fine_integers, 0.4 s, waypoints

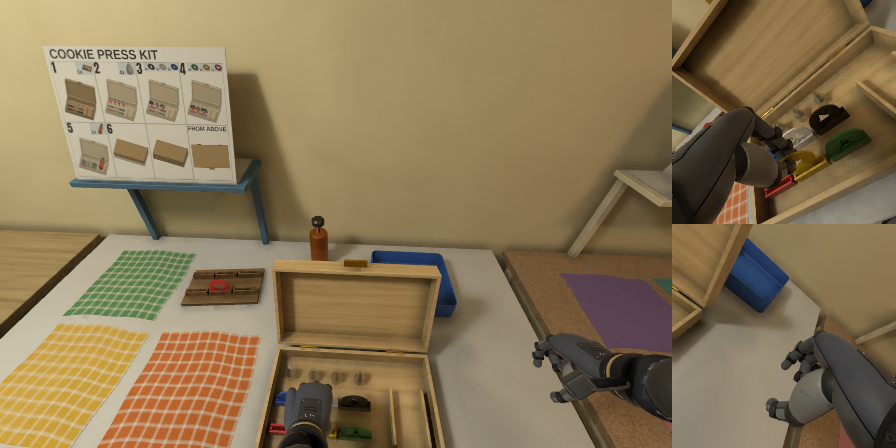R 382 -371 152, -1 0 -100, 100 0 -1, 27, tips 15 18 124, 15 76 125, 6 44 75, -10 40 66, -22 39 59. L 328 38 82, 9 6 -99, -100 3 -9, 0, tips 15 -38 124, 24 -51 126, 7 -51 126, -10 -43 56, -22 -42 51. Base. Head 1 38. Camera 136 2 689, 79 2 -62, 3 -100 0
38232,-37061,15209,-22172,-22171,31,2681,1466,1806,12424,1508,7586,12518,567,4389,7489,-998,4017,6574,-2166,3927,5914,32848,3845,8167,-21123,21787,-398,0,1516,-3838,12422,2380,-5114,12552,733,-5137,12551,-1026,-4286,5603,-2208,-4210,5079,0,0,0,260,6669

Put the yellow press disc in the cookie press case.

38229,-37086,15197,-22171,-22170,31,2663,1473,1813,12425,1503,7486,12515,562,4395,7486,-1001,4026,6587,-2145,3924,5917,32890,3854,7123,-21164,21733,-393,0,1711,-5498,11805,2180,-4306,12229,527,-4354,12092,-1040,-4312,5598,-2157,-4167,5110,1,2,0,260,6669
